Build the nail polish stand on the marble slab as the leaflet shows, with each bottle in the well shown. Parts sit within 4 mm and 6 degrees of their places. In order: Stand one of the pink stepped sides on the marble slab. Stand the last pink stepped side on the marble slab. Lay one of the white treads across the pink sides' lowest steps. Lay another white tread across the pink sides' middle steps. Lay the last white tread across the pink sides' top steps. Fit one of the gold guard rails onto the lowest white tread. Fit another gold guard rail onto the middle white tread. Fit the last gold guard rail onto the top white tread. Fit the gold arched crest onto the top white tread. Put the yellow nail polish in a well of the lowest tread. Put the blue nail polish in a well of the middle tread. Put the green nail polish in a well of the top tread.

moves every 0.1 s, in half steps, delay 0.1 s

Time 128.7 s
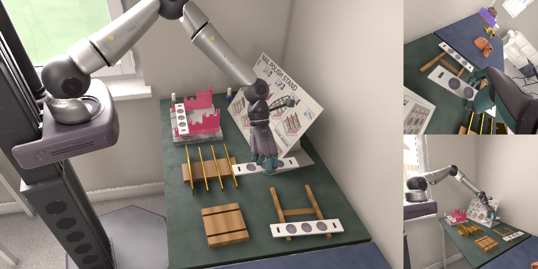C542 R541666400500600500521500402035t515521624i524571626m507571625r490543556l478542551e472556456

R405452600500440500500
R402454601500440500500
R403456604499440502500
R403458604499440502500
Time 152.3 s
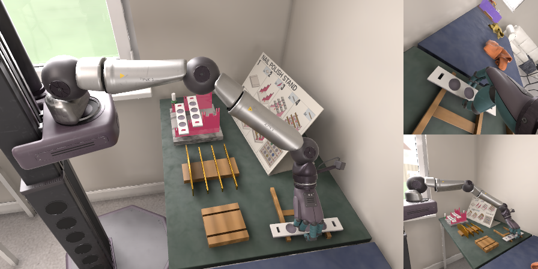C542 R571692356500600500506500400035t515521624i524570626m507571625r490541562l479540556e496595411

Rr500500497l500500498
hold
Rr500500497l500501498
hold
R497492501m499494498r500501498l500501498
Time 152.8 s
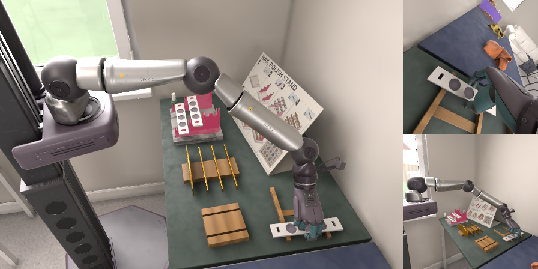C542 R571692356500600500506500400035t515521624i524570626m507571625r490541559l479540553e496595411

R497486501
R497476501
R497466503t502516497r499501499l500501499
R487452516500494500500
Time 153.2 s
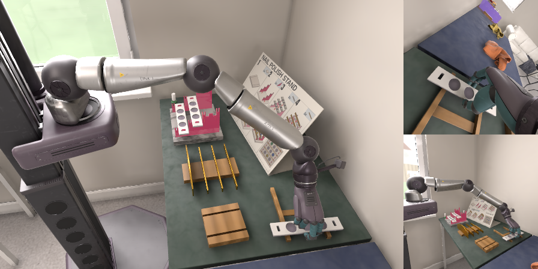C542 R571690356500600500506500400035t515521624i524570626m506571625r491541557l478541552e496592412

R473438535500488500500
R454428563500476500500
R436424587500468500500e463366593
R423424603500460500500e450362599
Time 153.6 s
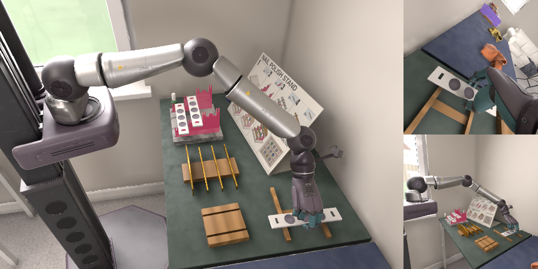C542 R569682360500600500511500401035t515521625i524570626m506571625r490542556l478542551e495582418

R418426612500456500500e439370596
R414430615499456502500e430380591
R414434615499456502500e422390583
R414438615499456502500e416400577
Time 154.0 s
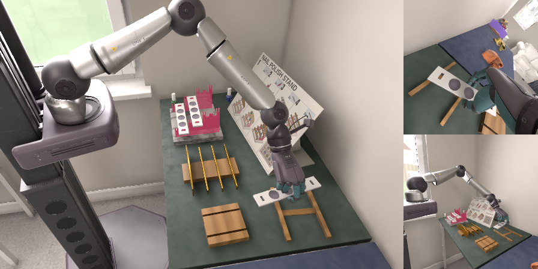C542 R557670377501600500533500406035t515521625i524570626m506571625r490542556l478542551e486561434

R413442616500454500500e410408570
R413444616500454500500
R415444619500454500500
R415446619499456502500
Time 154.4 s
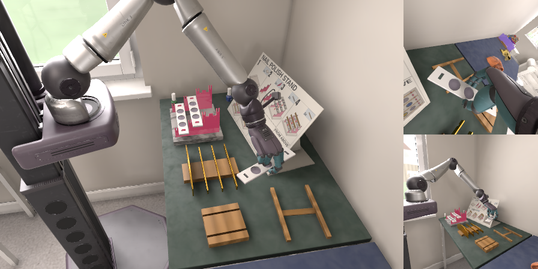C542 R542660397501600499558499419035t515521625i524570626m506571625r490542556l478542551e468542449

R416450620501456503500
R416452620501456503500
R418454620502454501500
R418456622500454500500
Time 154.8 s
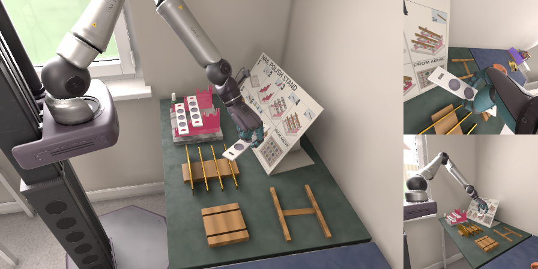C542 R529652417500600499576499435035t515521625i524570626m506571625r490542556l478542551e451532456

R417460624500454500500
R419464625500456500500
R419466625500456500500
R422472628500456500500
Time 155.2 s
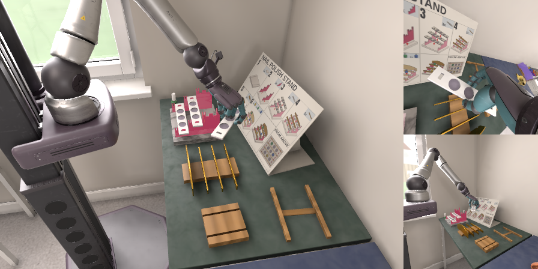C542 R518646434501600499588499453035t515521625i524570626m506571625r490542556l478542551e437527460

R423476631499454502500
R427484632499454502500
R430494634501454503500
R436510636502454501500
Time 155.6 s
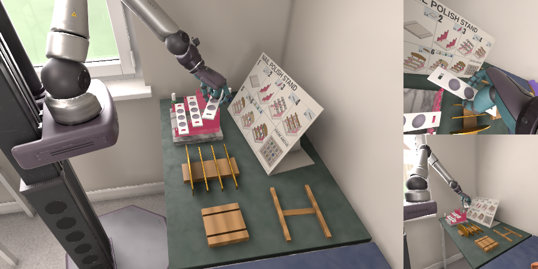C542 R506642455501600499597499476035t515521625i524570626m506571625r490542556l478542551e421523461

R447526634502456501500
R469556623500456500500
R490580603500460500500
R508588572500470500500
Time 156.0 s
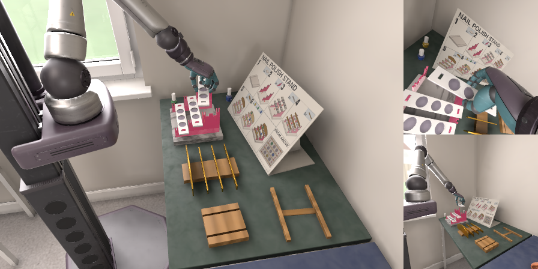C542 R497647478501600499600499504035t515521625i524570626m506571625r490542556l478542551e415528468

R518578541
R517552517
R510528506
hold
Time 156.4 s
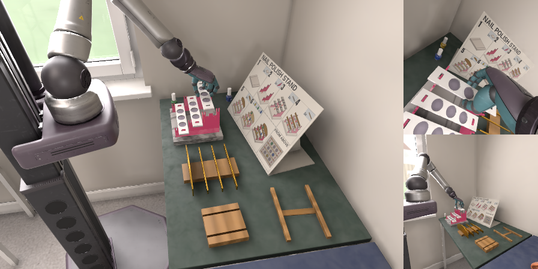C542 R499659486501600499599500514035t515521625i524570626m506571625r490542556l478542551e419537476

R501504498
hold
hold
hold
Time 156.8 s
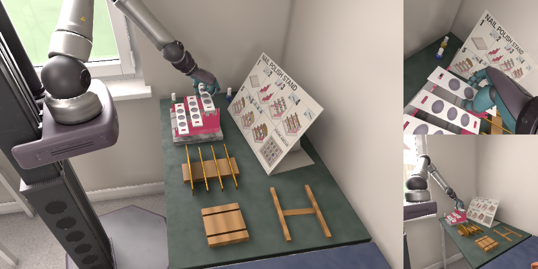C542 R500660486501600499599500514035t515521625i524570626m506571625r490542556l478542551e420538476

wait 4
R500498496
hold
hold
R502498494502500501500
R502498494503500503500
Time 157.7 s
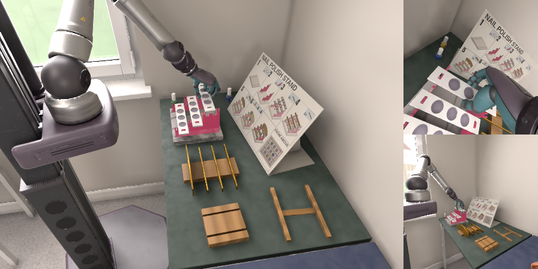C542 R500660486501600499599500514035t515521625i524570626m506571625r490542556l478542551e420538476

R503500493505502504500
R505500493505502504500
R508500497
R512500498
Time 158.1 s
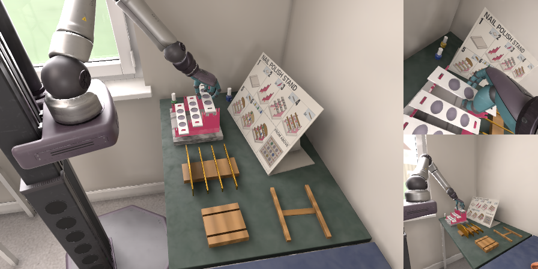C542 R501660485499600501599501513035t515521625i524570626m506571625r490542556l478542551e423537475

R509502499502500501500
R505504498
R501506498
R501510498t500516497m500495499r500501499
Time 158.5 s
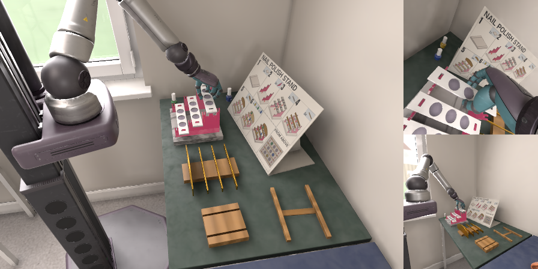C542 R502661486498600502599502513035t515520625i524570626m506571625r490542556l478542551e425537474

R501512498
R501512498
R499512497
R497512497
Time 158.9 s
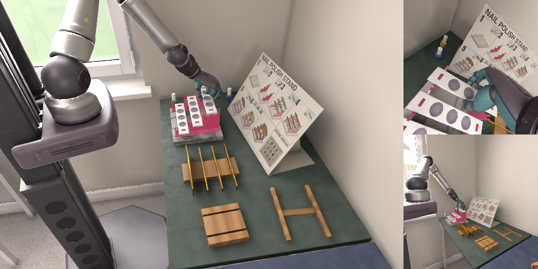C542 R502663486498600502599502513035t515520625i524570626m506571625r490543556l478542551e425539476

R497516497
R497518497e495522517
R497520497e495524519
R497518497
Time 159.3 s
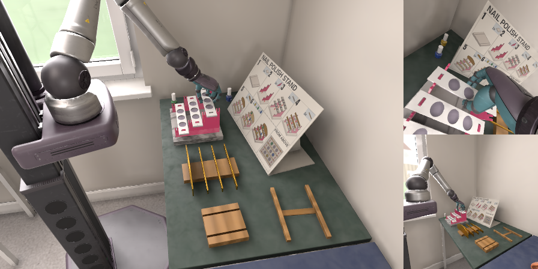C542 R502666485498600502599502513035t515520625i524570626m506571625r490543556l478542551e425542478

hold
R498506499
hold
hold
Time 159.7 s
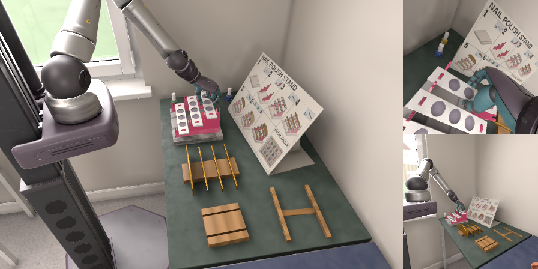C542 R502668486498600502599502513035t515520625i524570626m506571625r490543556l478542551e424544480

hold
Rt501512498i499493499m500496499
Rt500504500i500498500m500499500
Rt500499500i500501500m500501500
Rt500497500i500503500m500503500
Rt500495500i500505500m500505500
Rt500493500i500509500m500508500r500498504l501498503
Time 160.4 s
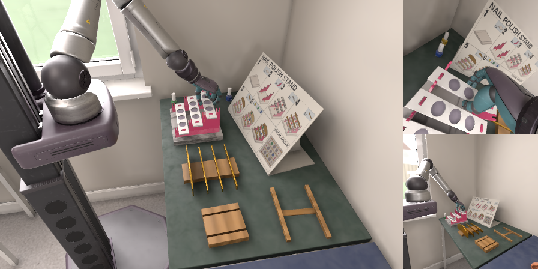C542 R502668486498600502599501513040t515518625i524573626m506574625r490543556l478542551e424544480

Rt500496500i500506500m500505500r500499504l500499503
Rt500499500r500498507l500498505
Rl500499503
Rr500500503
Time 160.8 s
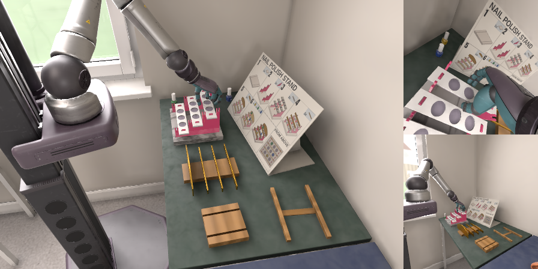C542 R502668486498600502599502513051t514513625i524580626m506579625r490540562l478540555e424544480

Rr500500502l501500502
Rr500500502
Ri500500499r500500502
Rl500500502
Rt501501500
R499498497
R499490497
R499478497
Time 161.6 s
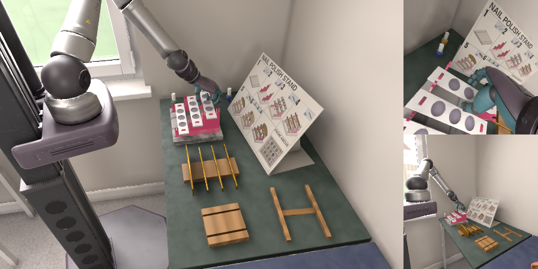C542 R502668486498600502599502513050t515514625i524580625m506579625r490540566l478539559e424544480

R499464497
R500450494t500506499i500494500m500494500
R504438484t500512499i500488500m500488500
R509430467t500512500i500488500m500488500
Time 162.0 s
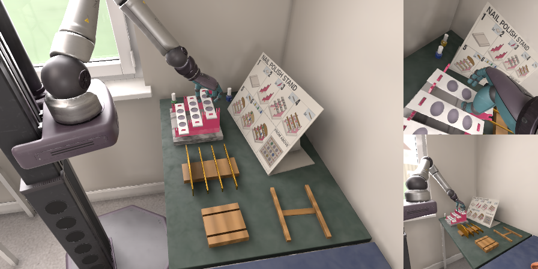C542 R502662485498600502599501513043t515518624i524576625m506576625r490540566l478539560e424537475

R518438432t500510500i500489500m500488500
R528454397t500508500i500496500m500495500
R536478370498498499500t500503500i500496500m500496500
R538500360t500499500i500499500m500499500e559494470
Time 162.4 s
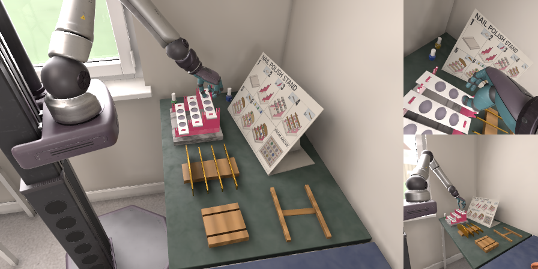C542 R504654477498600502599501513019t515529624i524564625m506563626r490540566l478539560e427530467

R537518356t500503499i500497500m500496499l501500499
R537532358t499500500i500501500m500499500l501500500
R536542359501500498500t500505499i500498499m500497499
R535552361t501509497i499495498m500496498r500500497l500500498e600564503
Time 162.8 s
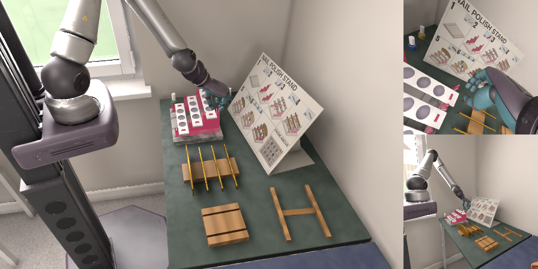C542 R510655456499600501599501514015t515531624i524562625m506561625r490540566l479539559e438530463

R534562365499500497500t500501500i500499500m500500499r500499500l500499500e606580503
R531572371t500502500i500499500m500499500r500500499l500500499e612594499
R530584381t500505499i500498500m500498500r500500497l500500498e614608493
R526592394t500497501i500502501m500503501r500500501l500500501e608616489
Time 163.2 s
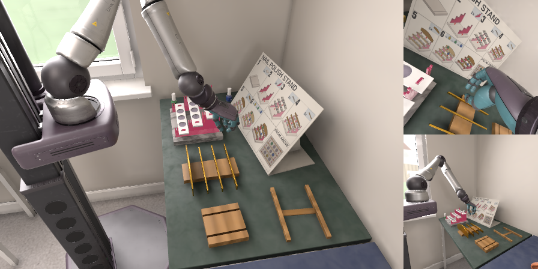C542 R517666432499600501599500514008t515536623i524560624m506559624r490540564l479539558e459545463

R519588419
R512576449r500500502
R505552472r500500501
R501530487
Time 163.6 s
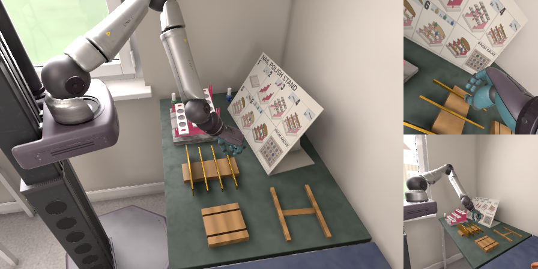C542 R520680420499600501599500514014t515533624i524562625m506562625r490540566l479539559e470560461

hold
hold
hold
R499500497
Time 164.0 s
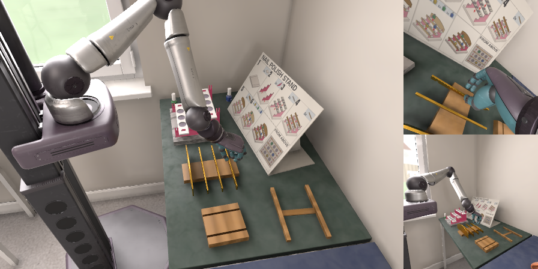C542 R520682419500600501599500514014t515532624i524562625m506562625r490540566l479539559e471562461

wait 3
R498518499
R498534499
R497542501
R498538499
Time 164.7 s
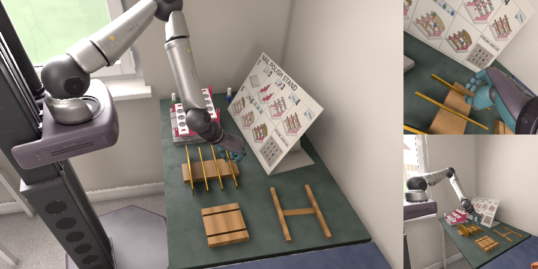C542 R520685419500600500599500514014t515532624i524562625m506562625r490540566l479539559e473566462

R498524499
R498514499499500497500
hold
Rt500505500i500495500m500496500
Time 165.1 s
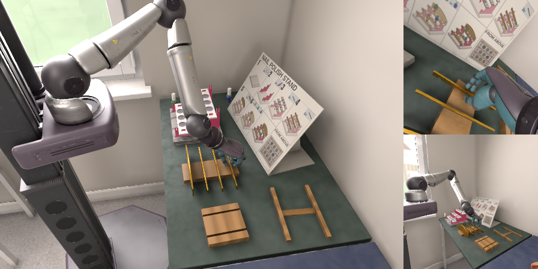C542 R520689419500600500599500514014t515532624i524562625m506562625r490540566l479539559e473569462

R499500497500500500500
R499500497i500494500m500495500
Rt500505500i500494500m500495500
Ri500494500m500495500
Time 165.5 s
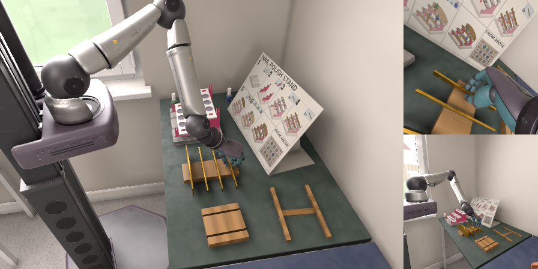C542 R520689419500600500599500514005t515536624i524556626m506557625r490540566l479539559e473569462

Rt500505500i500495500m500495500
Rt500502499i500498499m500499500
Rt500505498i499497498m500499499r500501498l500500499
Ri499497498r500500497l501500498
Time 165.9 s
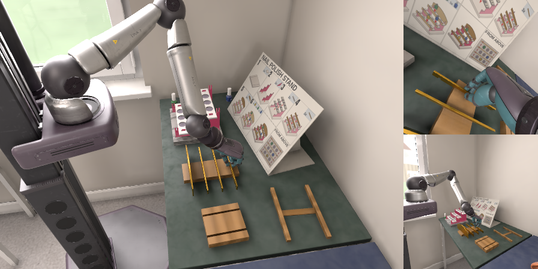C542 R520689419500600500599500514001t515537625i524553626m506554626r490540566l479539559e473569462

Ri499499499r500500497l501500497
Ri500499499r500500497
hold
Ri500499499r500501498l500501499
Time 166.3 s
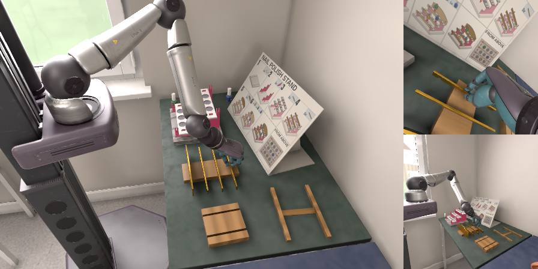C542 R520689419500600500599500514001t515537625i524552626m506554625r490540562l479539556e473569462

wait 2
R497492497e496498505
R497482497
R499468497
R498456499
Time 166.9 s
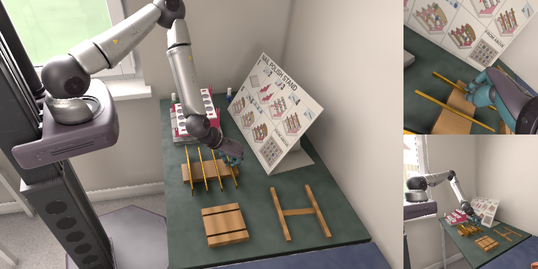C542 R520688419500600500599500514001t515537625i524552626m506553625r490541561l479540555e472568463

R494440498
R488424497e471428491
R473402502e451404494
R456386513501498498500
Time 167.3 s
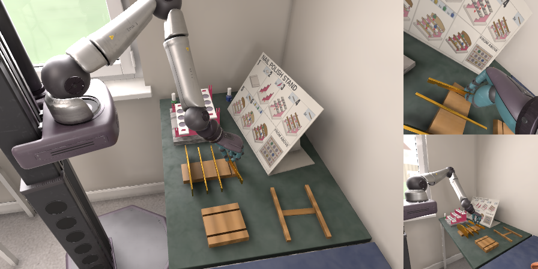C542 R519679419501600500599499514001t514537625i523551626m506555625r490541561l479540555e468557462

R434386530t502506499i500501500l500500499
R415398546501500498500
R402420563501500498500e372408521
R393444576501500498500
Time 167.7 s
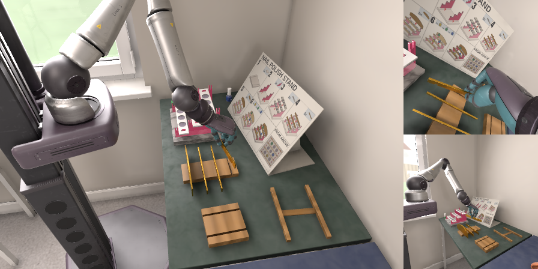C542 R511663423502600500599498514001t514537625i523551626m506555625r490541561l479540555e457543462

R389466585
R389484592501500498500
R391500597501500498500t503506498e351498556
R393514598e346516558
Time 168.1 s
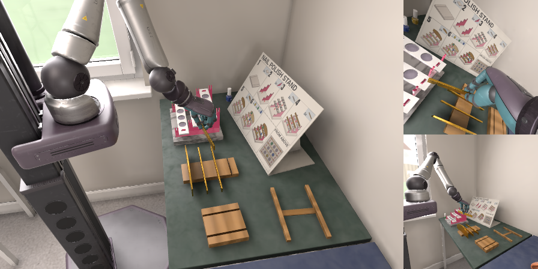C542 R493656438503600500599497514001t514537625i523551626m506555625r490541561l479540555e429533469

R398524602501500498500
R401532603
R407540605501498496500
R415546608
